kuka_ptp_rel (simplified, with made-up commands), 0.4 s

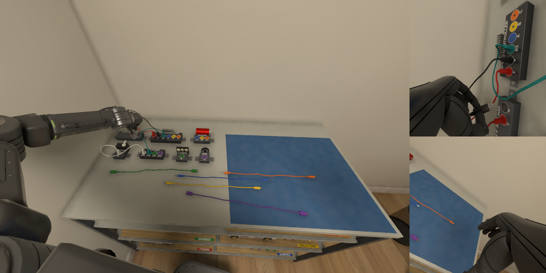R joints 117 113 -93 133 85 -79 20, 344 -419 310, 1 0 -100, 100 1 1, 81, tips 13 -10 103, 18 89 104, 3 90 105, -11 90 102, -24 88 86. L joints 92 65 -119 84 41 -37 28, 591 487 111, 10 54 -83, -97 24 3, 1, tips 15 -29 90, 16 -46 91, 5 -38 53, -9 -36 47, -19 -35 43. Torso joints 800. Base. Head 13 46. Camera 131 19 621, 68 16 -72, 23 -97 0

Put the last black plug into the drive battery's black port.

R: PTP_REL {A1 0.02, A2 0.11, A3 0.01, A4 0.07, A5 0.01, A6 -0.01, A7 -0.04}
L: PTP_REL {A1 -8.96, A2 -7.18, A3 2.22, A4 -12.24, A5 -13.49, A6 0.59, A7 11.27}
L: GRIP(0.0)
